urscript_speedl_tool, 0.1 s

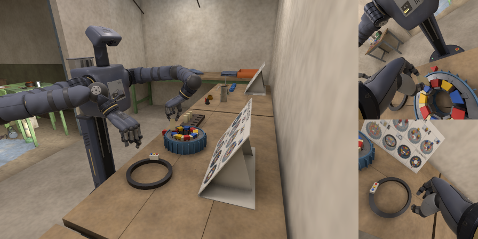R -190 338 635, 0 100 0, 93 0 -37, 18, tips 15 23 124, 15 70 126, 7 44 74, -10 41 66, -21 39 59. L -44 353 927, -4 100 0, 100 4 -6, 8, tips 16 -31 124, 15 -63 125, 7 -45 63, -10 -43 56, -22 -41 51. Base. Camera 505, -1 36 93, 100 4 0

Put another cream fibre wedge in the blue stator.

speedl(in_tool([0.000, 0.000, 0.000, 0.00, 0.00, 0.00]), a=5) # right
rq_move(207) # right
set_thumb([0.000, 0.000, 0.000]) # right
set_index([0.000, 0.000, 0.000]) # right
set_middle([0.000, 0.000, 0.000]) # right
set_ring([0.000, 0.000, 0.000]) # right
set_little([0.000, 0.000, 0.000]) # right
speedl(in_tool([0.005, 0.016, 0.000, -0.17, -0.05, 0.00]), a=5) # left
rq_move(255) # left
set_thumb([0.000, 0.000, 0.000]) # left
set_index([0.000, 0.000, 0.000]) # left
set_middle([0.000, 0.000, 0.000]) # left
set_ring([0.000, 0.000, 0.000]) # left
set_little([0.000, 0.000, 0.000]) # left
set_base([0.000, 0.000, 0.00])
